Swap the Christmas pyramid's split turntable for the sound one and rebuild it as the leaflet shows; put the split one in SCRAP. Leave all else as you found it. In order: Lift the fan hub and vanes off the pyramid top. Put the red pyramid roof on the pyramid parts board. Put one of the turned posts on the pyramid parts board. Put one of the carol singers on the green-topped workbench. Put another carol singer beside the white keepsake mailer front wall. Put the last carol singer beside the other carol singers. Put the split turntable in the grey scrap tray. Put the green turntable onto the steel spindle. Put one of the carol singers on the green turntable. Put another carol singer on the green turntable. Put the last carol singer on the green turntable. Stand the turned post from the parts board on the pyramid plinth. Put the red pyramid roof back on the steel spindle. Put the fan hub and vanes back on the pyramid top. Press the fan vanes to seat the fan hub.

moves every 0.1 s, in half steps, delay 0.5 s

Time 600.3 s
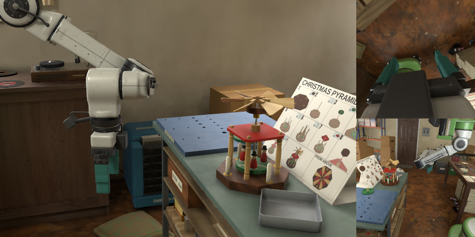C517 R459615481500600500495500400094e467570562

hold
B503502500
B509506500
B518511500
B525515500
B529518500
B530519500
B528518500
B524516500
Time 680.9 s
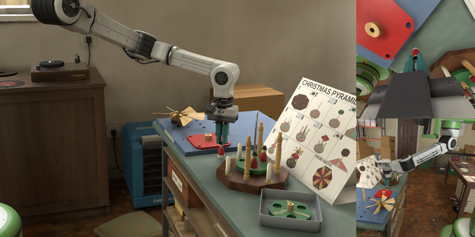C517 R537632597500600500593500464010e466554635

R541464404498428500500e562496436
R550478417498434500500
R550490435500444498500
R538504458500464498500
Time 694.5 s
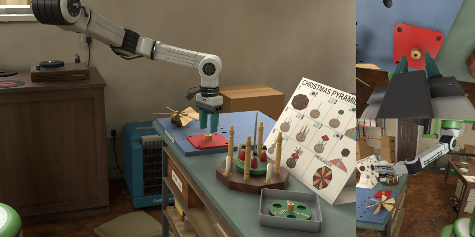C517 R527631624500600500564500423044e450553646

hold
hold
hold
hold
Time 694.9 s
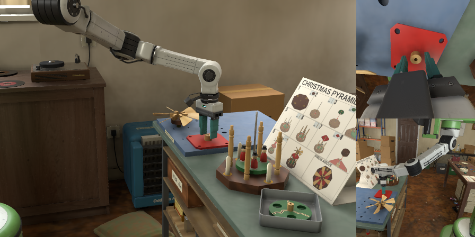C517 R527639623500600500564500423044e450558643

R500498498
R500484498500500500493
R500466498500500500504e499480510
R503436494e502464516
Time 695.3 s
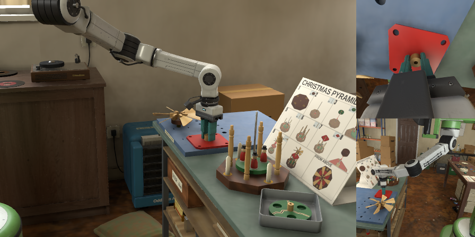C517 R527640623500600500564500423025e450558643

R507412485500498500500e508456517
R513398471e517452512
R520396454e529452505
R526400439e544454494
R531408431500498500500e551458485
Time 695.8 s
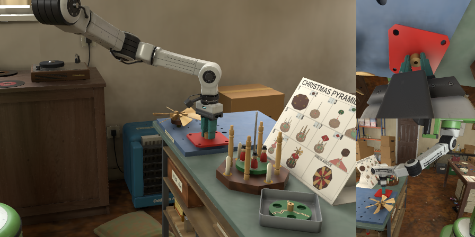C517 R527635623500600500564500423025e450554645

R536418422e558460476
R538426414498498500500e565464467
R539434408498496500500e568468459
R541440406
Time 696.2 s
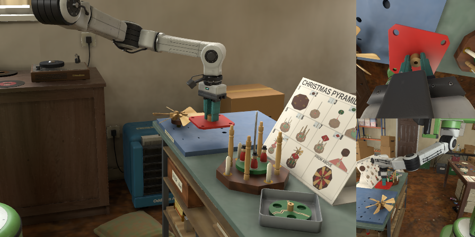C517 R530614616500600501565500424025e456544646

R544448401500498500500
R546456399500498500500
R546464395500498500500e569478427
R546472395500496498500e567476421
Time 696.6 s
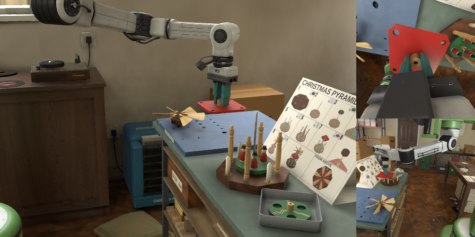C517 R538597599500600500566500425025e469536640

R544484399e558484420
R539496410500498500500e549490423
R528508437
R515516466
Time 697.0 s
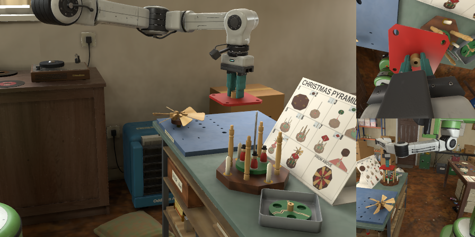C517 R547587577499600500568500426025e484532625

R505514489
hold
hold
hold
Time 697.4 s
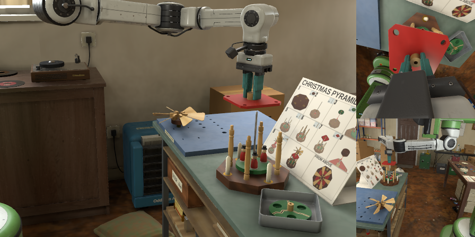C517 R556584557499600500569501428025e495529610

R500508500
R500518500
R500524500502500500500
R500520500
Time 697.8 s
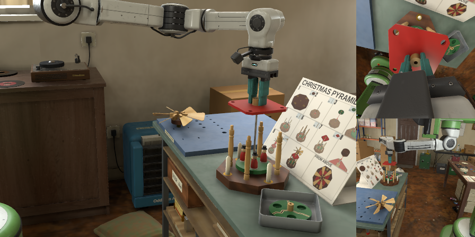C517 R557587555500600500569500428025e495530608

R500512500
hold
hold
hold
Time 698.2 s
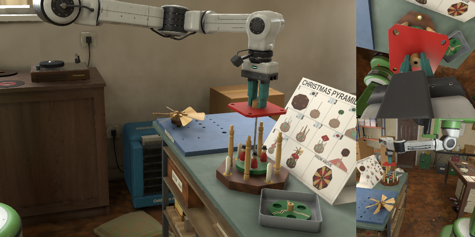C517 R557590555500600501569501428025e495532608

R500508500
R500522500
R498538500
R498548500
R500548500
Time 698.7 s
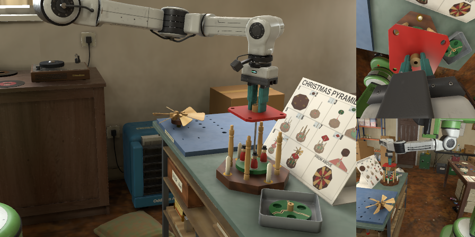C517 R557592555500600501569501428025e495533608

R500544500
R500532500e496514498
R498522500e498506500
hold
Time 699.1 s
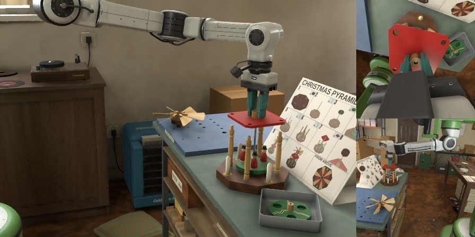C517 R557599555500600501569501428025e494537607

R500502500
hold
hold
R498500500500500500519
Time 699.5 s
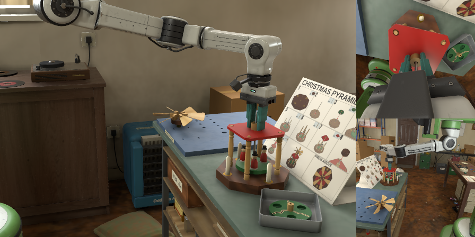C517 R557607555500600501569501428025e494540606

hold
R500500500
hold
hold
hold
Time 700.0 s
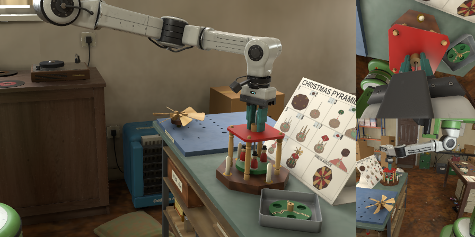C517 R557607555500600501569501428025e494541606

R500496500
R500484500
R498466500
R496434504
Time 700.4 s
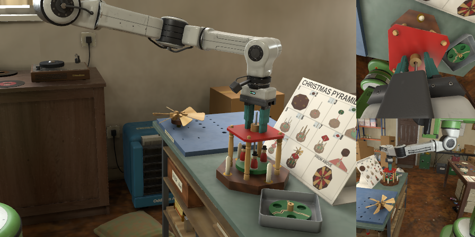C517 R557607555500600501569501428044e494541606

R495408511e500454520
R485396530500498500500e492446537
R473402551500498500540e479450554
R459422576500496500540e463462572
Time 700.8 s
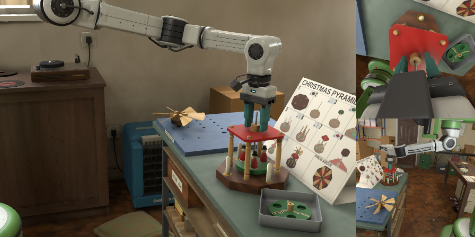C517 R557604555500600501569501428044e494539607

R451446593500496502540e448478582
R446472606500496502540e434492587
R444490608500496502540e428514582
R442506608500496502540e425524574
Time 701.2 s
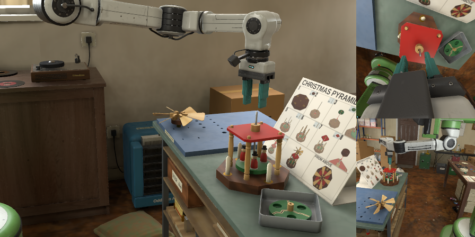C517 R554584561500600501570500428044e492529615

R444516608500496500534e419520570
R444522608500496500500
R444528606500496502500
R444536604500496502500
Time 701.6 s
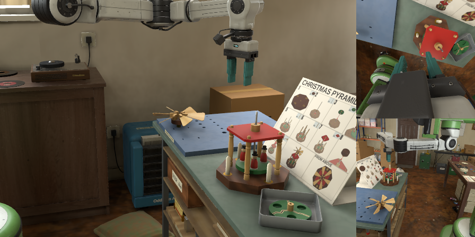C517 R543576582500600501572500430059e479527632

R446538604500496500500e414520543
R448542604500496500500e415516537
R448544600500496500500e420520528
R447550598500496502500e422524522
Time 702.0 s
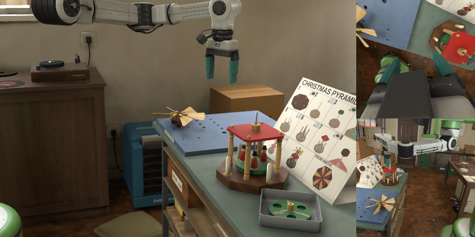C517 R532581605500600500574500432084e461532646

R449552597500496500500e425522517
R449556597500496500500e431522513
R451558595500496500500e436526506
R453564593500496500500e444534500
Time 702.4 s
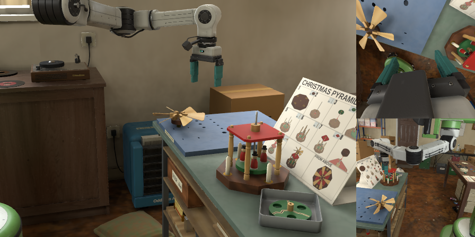C517 R520590627500600500576500435093e443537654

R455568589e451538495
R458574579502496500500
R464572566
R478558542
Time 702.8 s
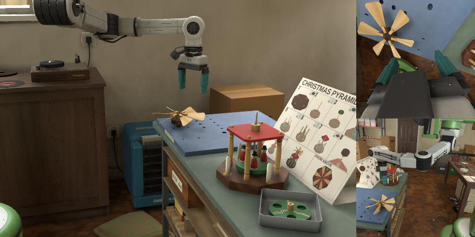C517 R510602647500600500577500437093e428542657

R490538521
R497518506
hold
R500500500
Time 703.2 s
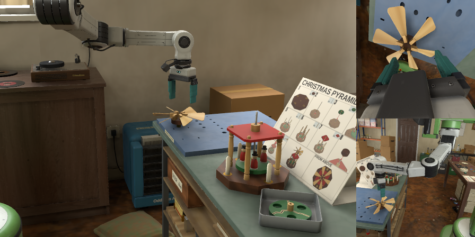C517 R501617664500600500579500439093e419550655

hold
hold
hold
R498510500
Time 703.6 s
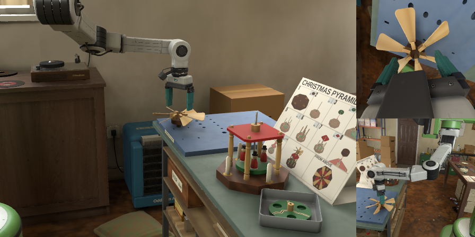C517 R500622667500600500579500439093e419552655

R496522500500498500500
R496532500
R498534500
R500536500
R500534500e506510495
R500530498
R500524500
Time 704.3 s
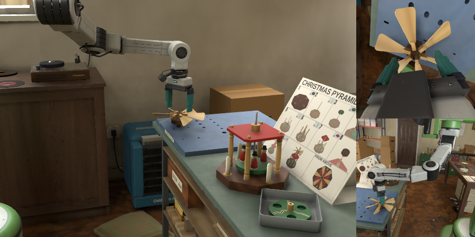C517 R499625667500600500580500439093e419555654

R500514500
hold
hold
R498498500500500500477
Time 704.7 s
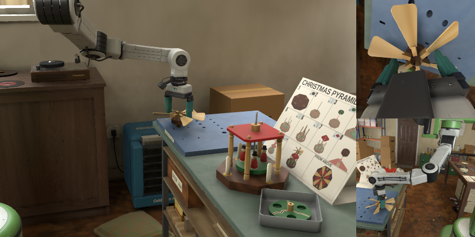C517 R499633667500600500580500439093e420557652

hold
hold
hold
hold
hold
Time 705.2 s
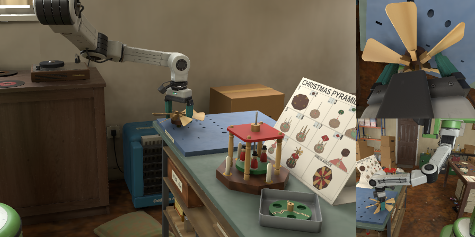C517 R499636667500600500580500439093e420558652

hold
hold
R502500498
R505488491
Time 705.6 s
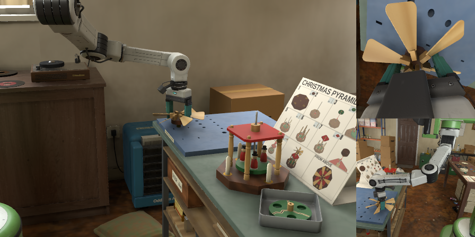C517 R499635667500600500580500439073e420558652

R510472479
R522454456
R536446434
R544444417e535480505
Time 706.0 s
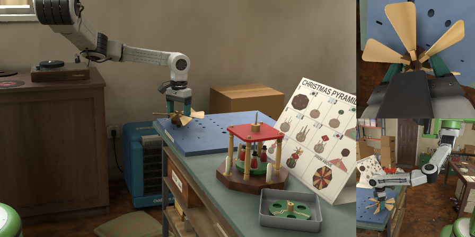C517 R499635667500600500580500439072e420558652

R546444413e543478504
R545446411e548482499
R547448409e554486495
R547448407498502500500e560484492
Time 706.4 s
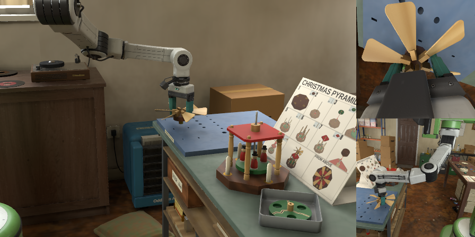C517 R504627658500600500579500439072e422556653

R547450407
R547452409
R549452407
R549454407e576478474
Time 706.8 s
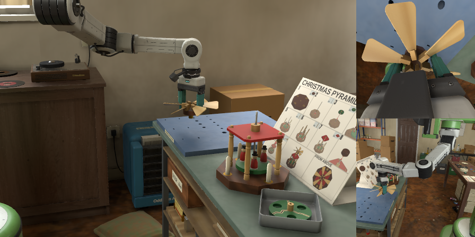C517 R513616639500600501580500439072e432552653

R549454405
R549456407
R549456405
R549458405e578474454
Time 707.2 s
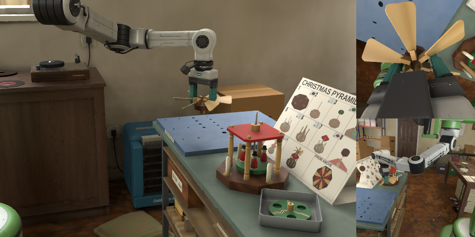C517 R524605620500600500579500439072e447549649

R549458405
R549458407
R549460405500502500500
R549464403
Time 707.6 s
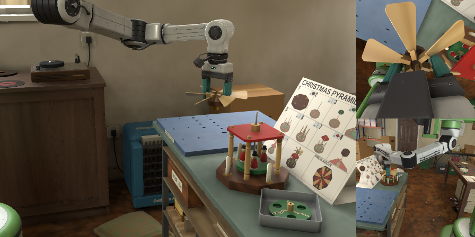C517 R534596600500600500579500439072e463545641

R551466403e567470425
R549470407e561468424
R546476413e549476427
R532492435e533488445
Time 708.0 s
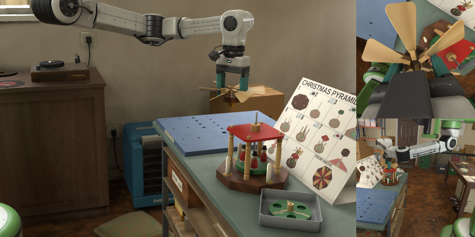C517 R544588580499600500579500438072e479539629

R518504462
R509506485
hold
hold
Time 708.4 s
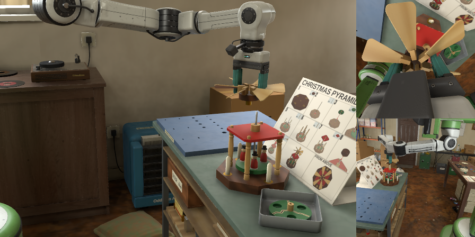C517 R555582560499600500579501438072e493533612

hold
R498508500
R498518502
R500522502
